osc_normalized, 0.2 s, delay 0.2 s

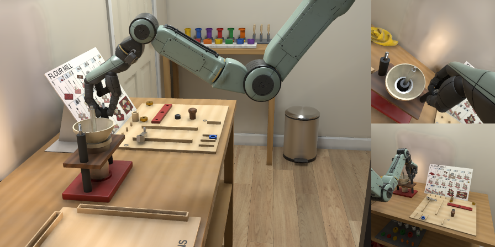R 521 510 186, 3 0 -100, 76 65 2, 11, tips 19 41 148, 30 71 149, 8 71 150, -14 51 68. Base. Camera -524 1048 582, 73 -58 -36, -63 -77 -3

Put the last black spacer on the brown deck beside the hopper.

[0.000, 0.000, -0.013, 0.000, 0.000, 0.000, 1.00, 0.000, 0.000, 0.000, 0.000, 0.000, 0.000, 0.000, 0.000, 0.000, 0.000, 0.000, 0.000, 0.000, 0.000, 0.000]
